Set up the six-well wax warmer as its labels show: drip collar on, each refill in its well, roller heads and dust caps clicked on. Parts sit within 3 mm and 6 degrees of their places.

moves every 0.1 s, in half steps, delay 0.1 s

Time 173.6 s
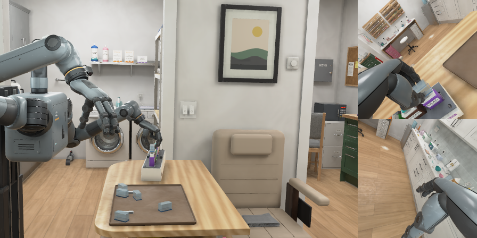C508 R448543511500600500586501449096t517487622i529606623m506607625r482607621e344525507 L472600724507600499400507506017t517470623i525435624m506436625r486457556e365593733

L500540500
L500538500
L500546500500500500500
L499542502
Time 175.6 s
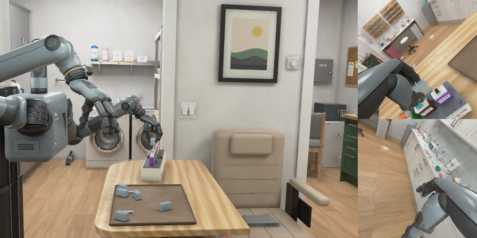C508 R448543510500600500586501449096t517487622i529606623m506607625r482607621e344525507 L472594736506600499400506507017t517469623i525434624m506436625r486457556e368590736

L500532539
L500522515500500500500
hold
hold
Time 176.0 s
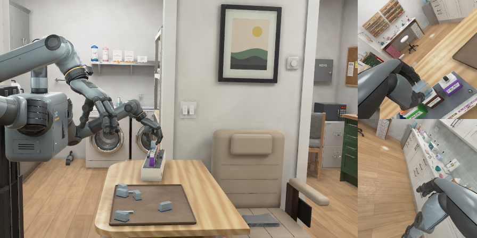C508 R448543511500600500586501449096t517487622i529606623m506607625r482607621e344525507 L472598741506600499400506507017t517469623i525434624m506436625r486457556e367590736

hold
L500514500
L500528500
L500532500
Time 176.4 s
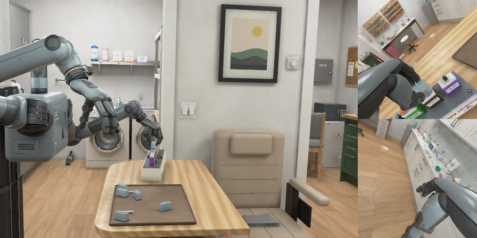C508 R448543511500600500586501449096t517487622i529606623m506607625r482607621e344525507 L472601741506600499400506507017t517469623i525434624m506436625r486457556e366591735

L500530500
L500532500
L498534499
L500532500
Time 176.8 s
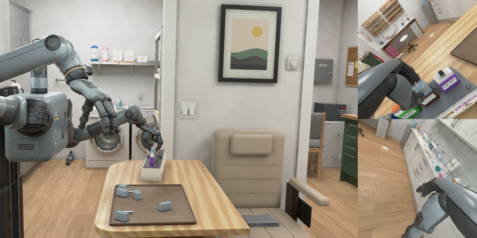C508 R447543510500600500586501449096t517487622i529606623m506607625r482607621e344524507 L473606741507600499401507507017t517469623i525434624m506436625r486457556e364593733

L500542500
L500542500
L502540501
L501522503
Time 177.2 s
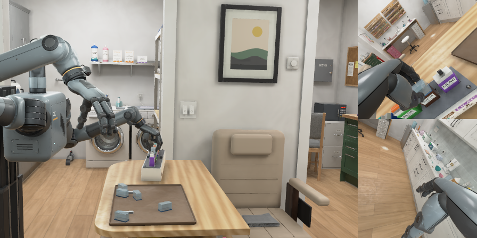C508 R447543510500600501586500449096t517487622i529606623m506607625r482607621e344524507 L472607741509600500401509507017t517469622i525434624m506436625r486457556e364594733

L499504502
L502502501
hold
hold
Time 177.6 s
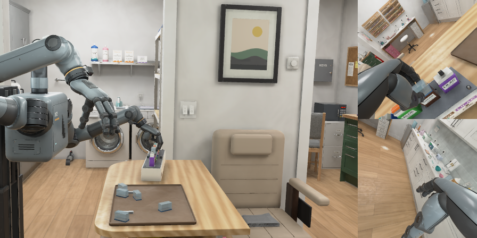C508 R448543511499600500586501449096t517487622i529606623m506607625r482607621e344525507 L473606741507600499400507507017t517469623i525435624m506436625r486457556e364593733

hold
hold
L500516500t505463482m500521490
L500530500t505462482i498520493
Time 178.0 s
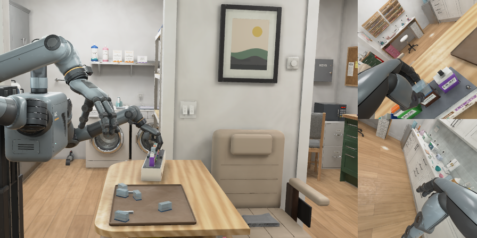C508 R448543511500600500586501449096t517487622i529606623m506607625r482607621e344525507 L473606741507600499401507507017t517469623i525435624m506436625r486457556e364593733

L498542499
L500552500
L502554501
L502550501
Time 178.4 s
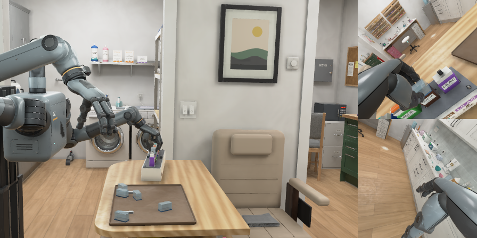C508 R446543510500600501586500449096t517487622i529606623m506607625r482607621e344524507 L472607741509600501401509507017t516468622i525434624m506435625r486457556e364594733

L501530503
L501510503
L502506501
L500506500
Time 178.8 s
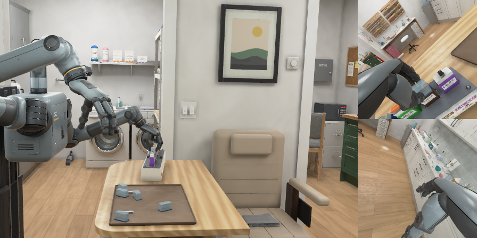C508 R448543511499600500586501449096t517487622i529606623m506607625r482607621e344525507 L473606741507600499400507507017t517469623i525434624m506436625r486457556e364593733

hold
hold
hold
L500486500
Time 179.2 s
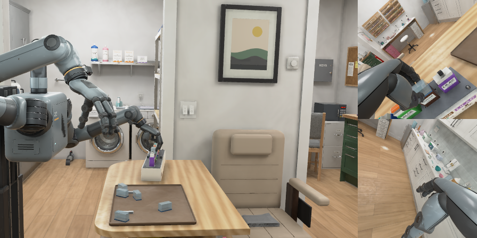C508 R447543510500600500586501449096t517487622i529606623m506607625r482607621e344525507 L472606741507600499400507507017t516469623i525435624m506436625r486457556e364593733

L499462502
L501434513
L501428530500502500500
L502460559500504500500
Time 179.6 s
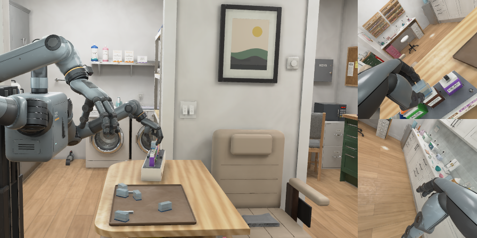C508 R448543511500600500586501449096t517487622i529606623m506607625r482607621e344525507 L473595744506600499401506508017t516469623i525435624m506436625r486457556e368589737

L502502581500504500500
L503526568
L502532539
L499522513
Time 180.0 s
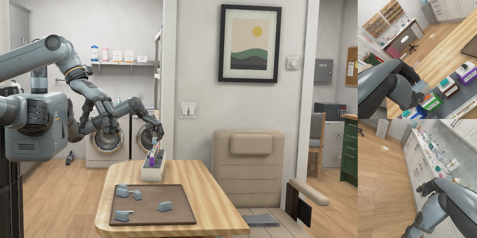C508 R448543511500600500586501449096t517487622i529606623m506607625r482607621e344525507 L473598758506600499401506510017t516469623i525435624m506436625r486457556e370587738

hold
hold
L500502500
L501504503
